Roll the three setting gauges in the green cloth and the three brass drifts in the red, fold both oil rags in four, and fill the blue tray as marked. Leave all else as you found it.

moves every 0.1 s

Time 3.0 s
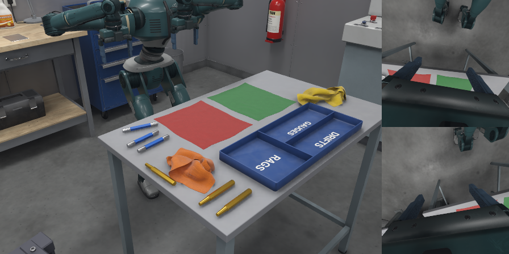C529 R416618610500600500580500560110e348586631 L488618652500600501580499560110e547573696

hold
B503500501
B512501502
B524502504
B537503507
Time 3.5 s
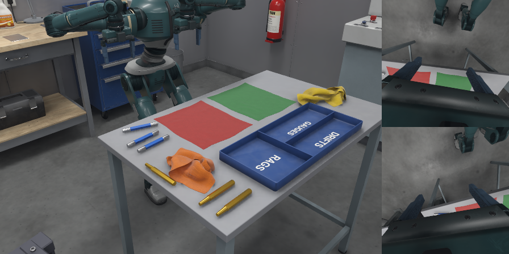C529 R421618605501600500579500561110e352586627 L493618647501600501580499560110e551573693

B548504509
B557504510
B563505511
B566505512
B567506513
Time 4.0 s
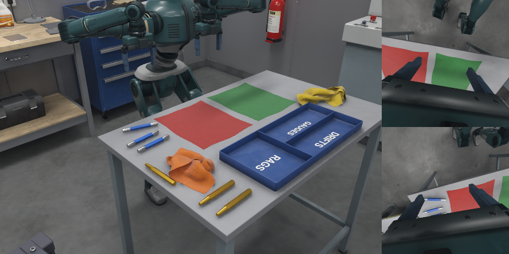C529 R447618581500600500577500564110e375586602 L517618626500600501577499563110e571573675

B567506513
B564506512
B559505511
B551504509
B540503507
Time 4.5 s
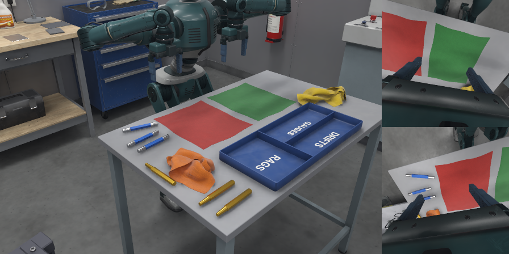C529 R474618558500600500574500567110e402586575 L542619606500600501575499566110e595573656

B529502505
B517501503
hold
hold
hold
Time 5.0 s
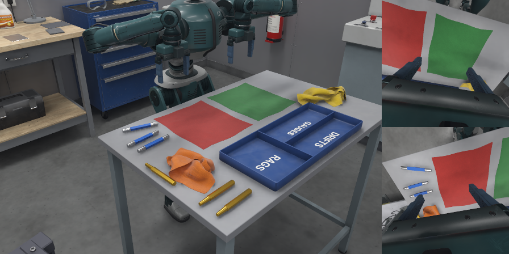C529 R479618554500600500574500567110e409586568 L546618602500600501574499567110e601573652

hold
hold
hold
hold
R499500500500502500500 L502500501500499500500
R498500499500504500496 L506500503500497500496
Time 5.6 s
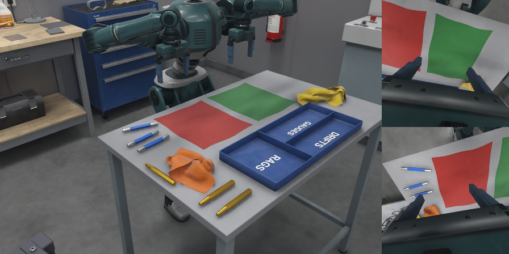C529 R478618554500600500575500566110e409586568 L547618602500600501574499568110e601573652

R497500499500507500500 L511500506500494500500
R496500498500511500496 L515500509500491500496
R494501498500514500500 L519500511500488500500
R492502497500516500496 L522500512500487500497
R491503497500517500500 L523501513500487500500
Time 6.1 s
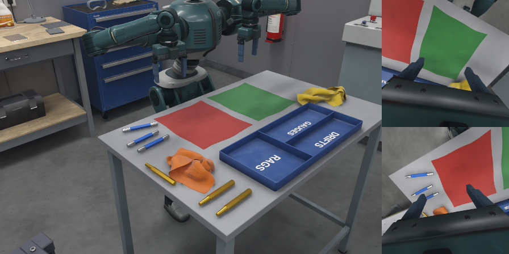C529 R475619552500600500588500547098e408589569 L556618608500600501560499580099e607574659

R491503497500517500495 L523501513500486500496
R491503498500517500500 L523501513500486500500
R491504497500517500496 L523500513500486500496
R491505497500517500500 L523501512500487500500
R491505497500517500496 L523501512500487500496
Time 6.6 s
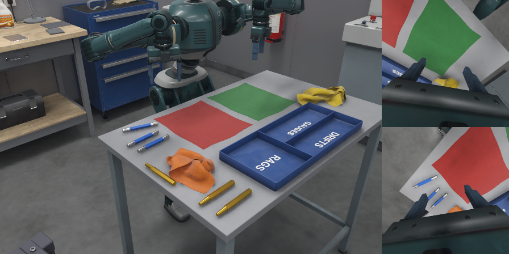C529 R471621551501600500598499518086e405594571 L567619615500600500538500592088e614575671

R491506497500517501500 L523501512500486500500
R490507497500517501496 L522501513500486500497
R490507497500516500500e493508507 L522502512500487500500
R490507497499516500496e493506508 L522502512500487500496
R490508497500516500500 L523502512500486500500e506500522
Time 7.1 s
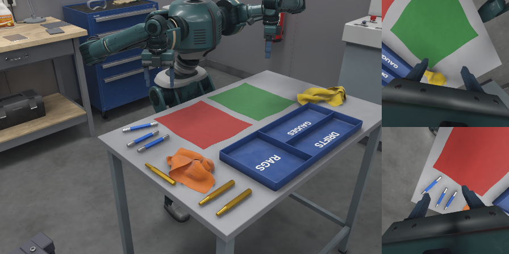C529 R466625549500600500599500488077e402599575 L579620621500600500515500599080e619577682

R490509497500517500496 L523502512500486500496e505499522
R490509497500517500500 L522501512500487500500
R490510497500517500496e495506508 L522502512500487500496
R490511497500517500500e493503510 L523502512500486500500
R489512497500517500496e493502511 L523503511500486500497
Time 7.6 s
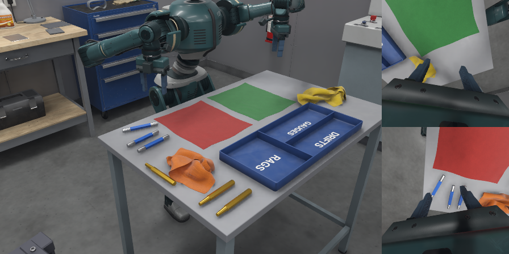C529 R460630548500600500591500458066e399603579 L591621628500600500490500599069e621578694

R489512497500516500500e493502511 L522503511500487500500
R489512497500516500496e493503511 L522503512500487500496
R489513497500517500500e493501511 L522503512500486500500
R489513497500517500496e492499512 L522502511500486500496
R489514497500517500500 L522503511500487500500
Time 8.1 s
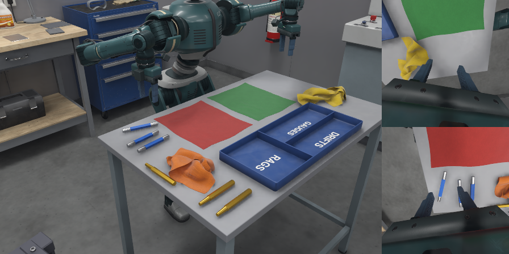C529 R454636546500600500574500433057e395603585 L602622634500600500466500594061e622580704

R489515496500517500496 L523503512500487500496
R489517496500517500500 L522505512501486500500
R488520497500516500500 L522506511500485500496
R489526497500515500500 L520508510500485499500
R490530497499514500497e496505511 L519509509500486500497
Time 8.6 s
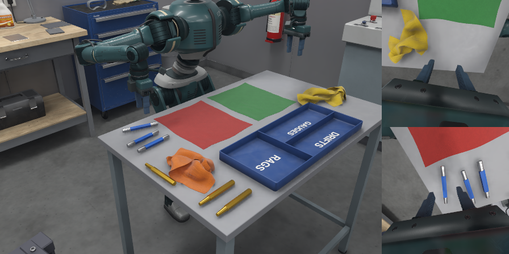C529 R448647544500600500552500414050e392605590 L613625640500600500443500582050e622583713

R491529498499512500500e497506510 L515509508500488500500
R493524498500509500500e497506508 L512508506500491500500
R495517499500506500500e499503504 L508505504500494500500
R497510499500504500500 L505503502500496500500
R498504500
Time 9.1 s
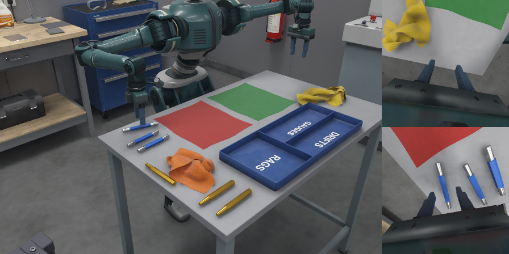C529 R445657543500600500540500408050e391607594 L617628643500600500433500574050e622585717

hold
R500500500 L500500500
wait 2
R500501500
R500502500500500500497
R500504500
R500506500
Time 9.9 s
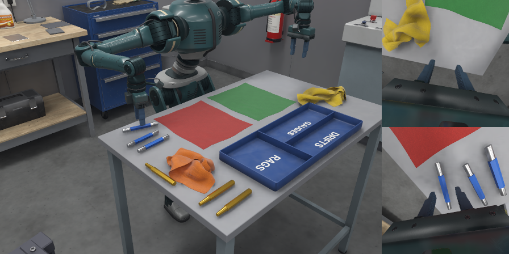C529 R445658543500600500540500408047e391607594 L617628643500600500433500574050e622585717

R500506500500500500497
R500506500
R500506500
R500506500
R500506500
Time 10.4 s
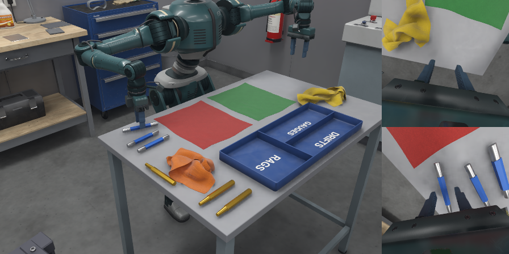C529 R445661543500600500540500408044e391606594 L617628643500600500433500574050e622585717

R499506500
R499506500500500500497
R499506500
R500506500500501500496
R500505500
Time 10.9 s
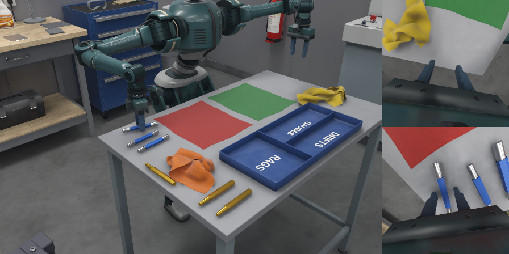C529 R445664543500600500540500408040e391606594 L617628643500600500433500574050e622585717

R500503500500500500500
R500502501
hold
R500500500
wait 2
R500500500500500500460
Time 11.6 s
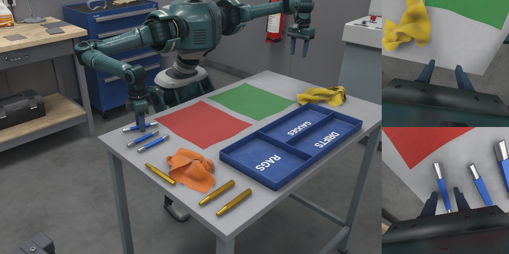C529 R445665544500600500540500408040e391606594 L617628643500600500433500574050e622585717

hold
hold
hold
hold
hold
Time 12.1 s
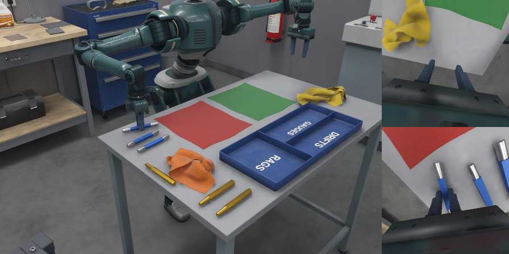C529 R445665544500600500540500408016e391606594 L617628643500600500433500574050e622585717

hold
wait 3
R500497500
R500493500
R501486500
R503480501e500503500
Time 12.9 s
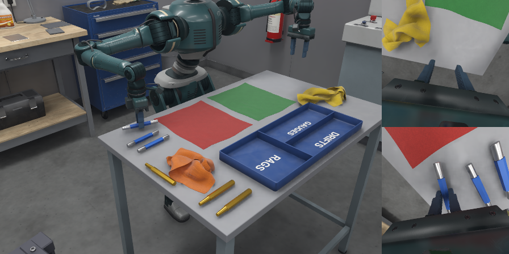C529 R445662544500600500540500408016e391606594 L617628643500600500433500574050e622585717

R508474503e502503496
R514473506
R525477510
R534484513500499500500
R539491515500498500500
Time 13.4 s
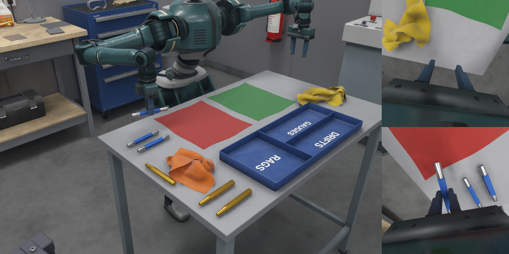C529 R457651548500600499540500408016e393604588 L617628643500600500433500574050e622585717

R540497516500497500500
R542500516501496500500
R544500517501496500500
R546500518500496499500
R547500519500496499500
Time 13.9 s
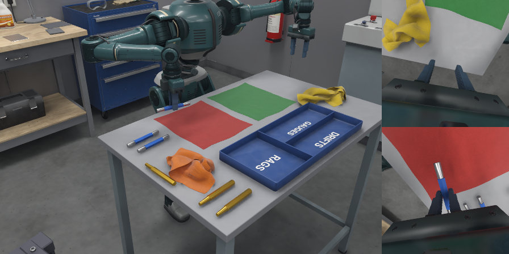C529 R480650557500600499546500411016e405596572 L617628643500600500433500574050e622585717

R548499519500496499500e541478464
R550499519501496500500e547473464
R551500519500496500500
R551500519500496500500
R551499520500496499500
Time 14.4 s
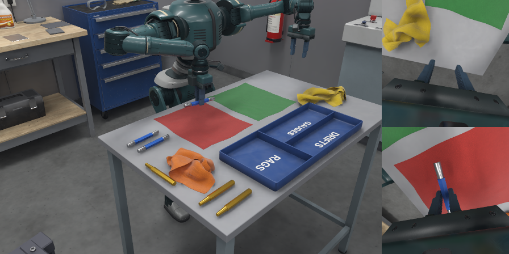C529 R506650567499600500553500415016e431584555 L617628643500600500433500574050e622585717

R552499519500496499500
R552499519500496499500
R552500519501496500500e560490492
R551500519501496499500e559491498
R550500518500496499500
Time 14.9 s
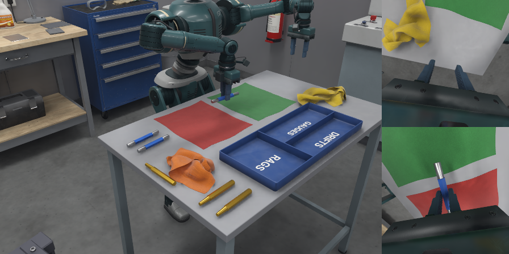C529 R532650578500600500559500419016e463578550 L617628643500600500433500574050e622585717

R548499518500496499500
R547499517500496500500
R545499517500496500500
R543499516500496499500
R541500515500497499500
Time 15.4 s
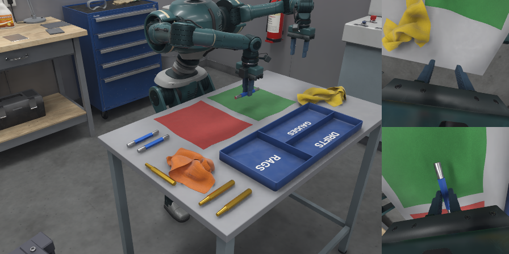C529 R556650587500600500564500423016e489579555 L617628643500600500433500574050e622585717

R539503515500498499500
R537511514e536507517
R534519513e533511517
R523522508
R510520504
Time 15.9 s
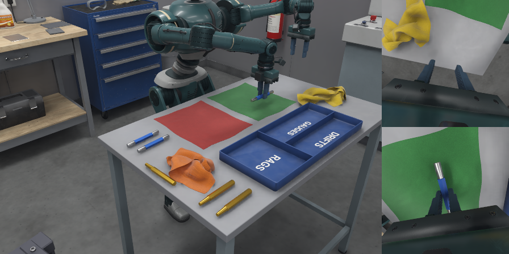C529 R572658593500600500565500424016e506584563 L617629643500600500433500574050e622585717

R503516501
R501512500
R500508500
R500505500500499500500
hold
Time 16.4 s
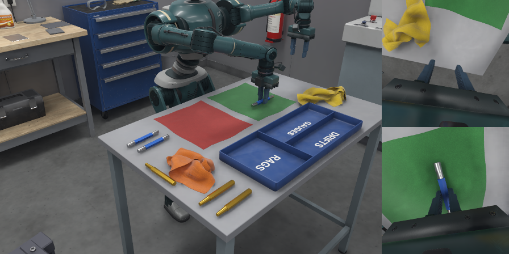C529 R572663593500600500566500425016e507587564 L617628643500600500433500574050e622585717

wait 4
R500500500
hold
R500501500
R500502500
R499503500
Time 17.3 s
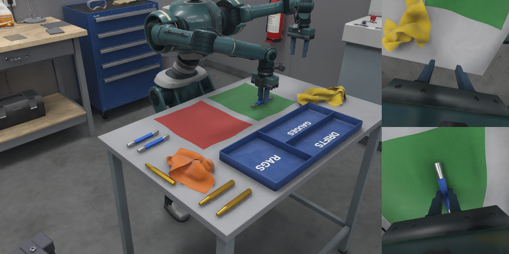C529 R572664593500600500566500425016e507587564 L617628643500600500433500574050e622585717

R499503500
R500503500
R500503500
R499499500
hold
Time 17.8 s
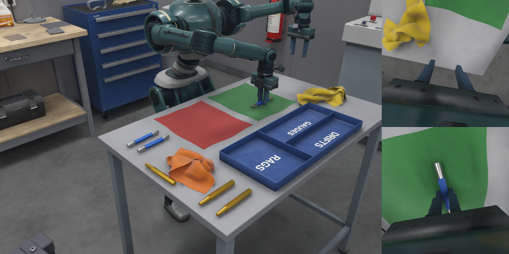C529 R572664593500600500566500425016e507588564 L617628643500600500433500574050e622585717

hold
hold
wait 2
R500500500500500500510
R500500500500500500507
hold
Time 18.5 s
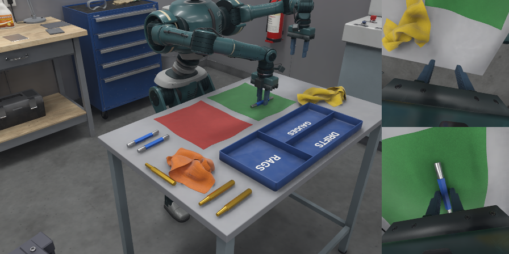C529 R572664593500600500566500425023e507588564 L617628643500600500433500574050e622585717

hold
hold
hold
R500497500
R500493500
R500486500
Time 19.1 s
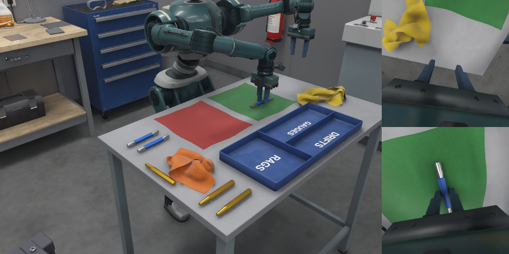C529 R572663593500600500566500425023e507587564 L617628643500600500433500574050e622585717

R499481499499500500503
R494476496
R486474492500500500503
R475477486
R467484481
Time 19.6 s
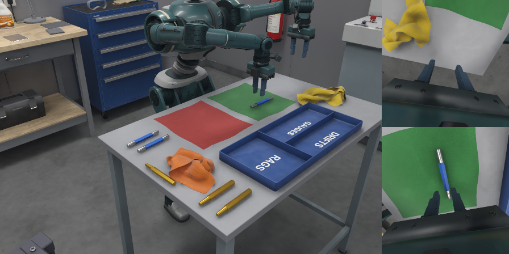C529 R564651589501600499566499425028e500581560 L617628643500600500433500574050e622585717

R463492479
R462497478500500501500
R461500478
R459500477500499501503e457496489
R457500475
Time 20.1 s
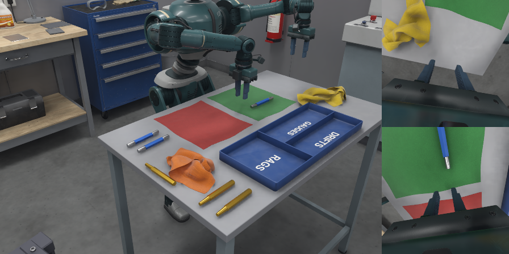C529 R544649577500600500566500425031e479579552 L617628643500600500433500574050e622585717

R456500474500499500503
R455501474
R453500474
R452500473500499501500
R452500472
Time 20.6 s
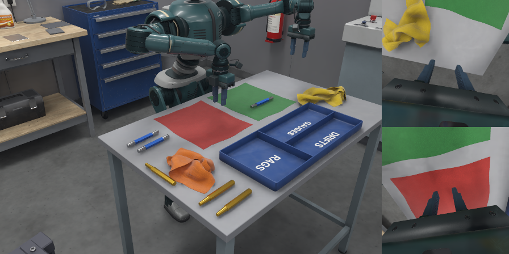C529 R520650563500600500568500426032e451581550 L617628643500600500433500574050e622585717

R452500472e446507512
R452500472499499500503e448508516
R452500472
R452500472500499501504
R453500472
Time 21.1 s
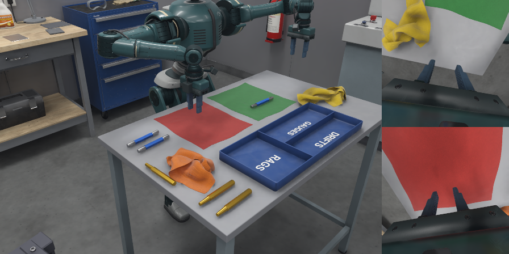C529 R495650548500600500569500427036e424587558 L617628643500600500433500574050e622585717

R453500473
R454500473499499500500
R455500474
R458501475
R459501476500499501504
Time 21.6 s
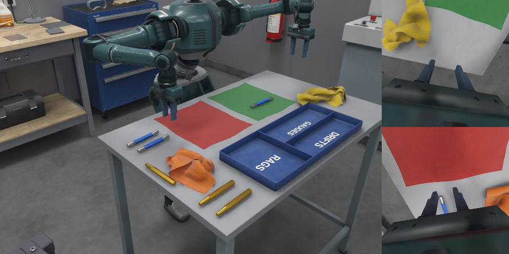C529 R472650535500600500569500428036e407594569 L617628643500600500433500574050e622585717

R461501477
R463502479
R463508479499500500500
R465516479
R474521484
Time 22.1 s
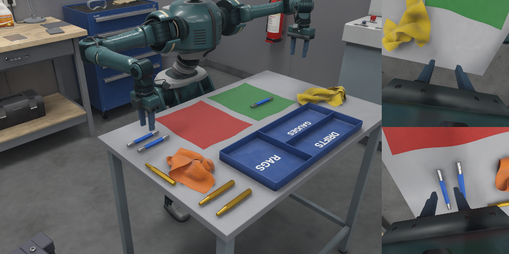C529 R453655524500600500570500428040e401598576 L617628643500600500433500574050e622585717

R485523491e499505504
R494521497
R499517499
R500513500
R500510500
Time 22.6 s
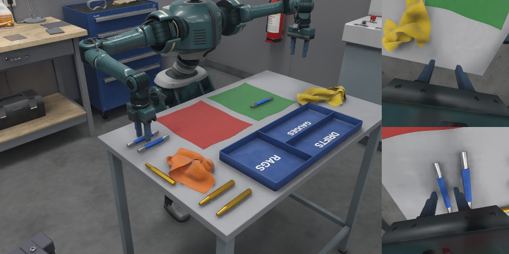C529 R450664522500600500570500429040e400599577 L617628643500600500433500574050e622585717

R500506500
R500504500
hold
hold
hold
R500500500500500500460
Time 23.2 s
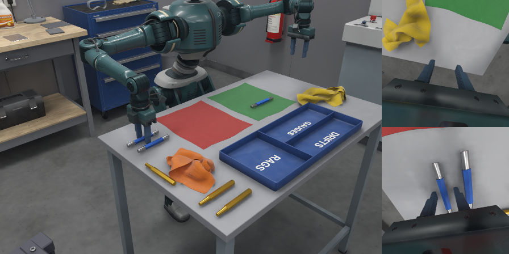C529 R450665522500600499570500429040e401599577 L617628643500600500433500574050e622585717

hold
hold
hold
hold
hold
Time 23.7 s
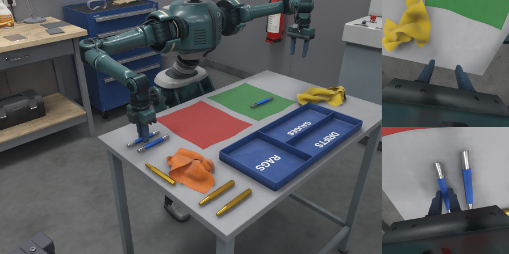C529 R450665522500600499570500429016e401599577 L617628643500600500433500574050e622585717

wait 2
R500497500
R501492500
R501485501
R503479501
R507475504
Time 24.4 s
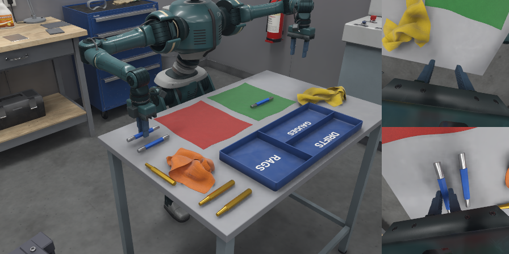C529 R451659523500600499570499428016e400599577 L617628643500600500433500574050e622585717

R513474508
R523477515
R531483520
R535491523
R537496524
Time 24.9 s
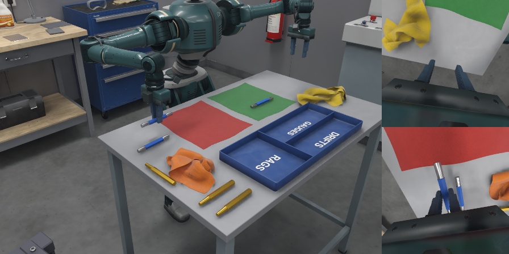C529 R465650532500600499570500428016e403597574 L617628643500600500433500574050e622585717

R538499525501501500500
R540500526
R541500527
R543499528e525486479
R544499529501501499500e529483478
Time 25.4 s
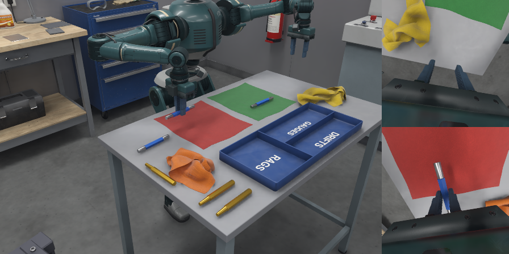C529 R486650546499600499569500428016e413592565 L617628643500600500433500574050e622585717

R545499529
R545499530500501500500
R546499531
R546500530501501500500
R547500530
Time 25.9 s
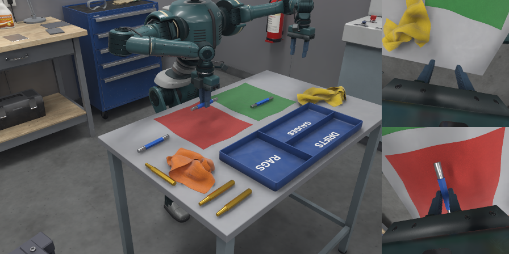C529 R510650562499600500568500427016e435584553 L617628643500600500433500574050e622585717

R547499530e556485487
R546499530500501499500
R546499530
R545500529
R544499528
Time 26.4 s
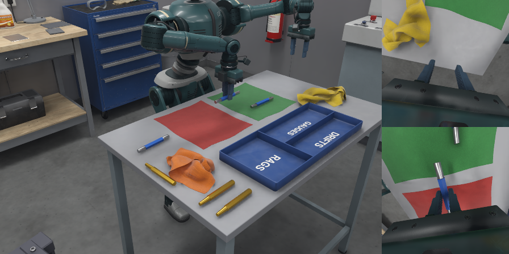C529 R534650577500600500567500426016e464579550 L617628643500600500433500574050e622585717

R542499527500501500500
R541499526e550496510
R540500525e546497512
R538500524e542498514
R536501523501501499500
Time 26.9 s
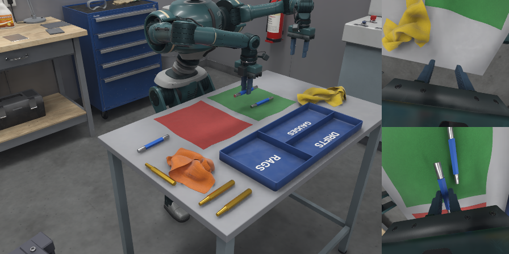C529 R555650591500600500566500425016e489578556 L617629643500600500433500574050e622585717

R535508523
R532517521
R523521515
R513520508
R505518503
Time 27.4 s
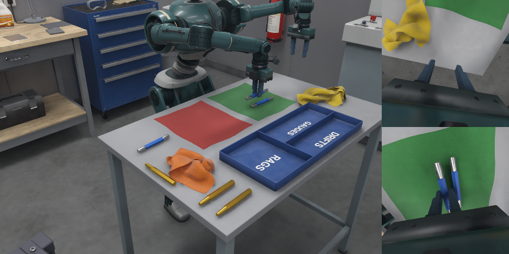C529 R567659599500600500566500425016e505583563 L617628643500600500433500574050e622585717

R502515501
R500511501
R500508500
R500506500
R500505500
